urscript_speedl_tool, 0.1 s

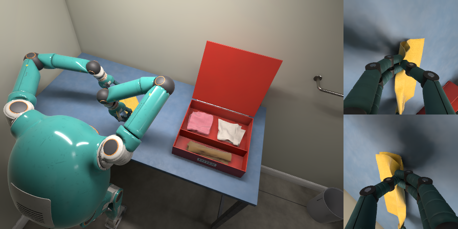R -182 981 709, 34 93 16, -84 37 -40, 0, tips 0 -9 144, 12 -4 144, -12 -1 146. L -271 980 903, 35 92 16, 84 -38 39, 0, tips 0 7 145, 12 -4 147, -12 -3 147. Base. Camera 1053, 6 79 61, 100 -7 0

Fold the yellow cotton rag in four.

speedl(in_tool([0.005, 0.049, 0.034, 0.00, 0.00, 0.00]), a=5) # right
rq_move(255) # right
set_thumb([0.000, 0.000, 0.000]) # right
set_index([0.000, 0.000, 0.000]) # right
set_middle([0.000, 0.000, 0.000]) # right
speedl(in_tool([0.004, -0.049, 0.031, 0.00, 0.00, 0.00]), a=5) # left
rq_move(255) # left
set_thumb([0.000, 0.000, 0.000]) # left
set_index([0.000, 0.000, 0.000]) # left
set_middle([0.000, 0.000, 0.000]) # left
set_base([0.000, 0.000, 0.00])
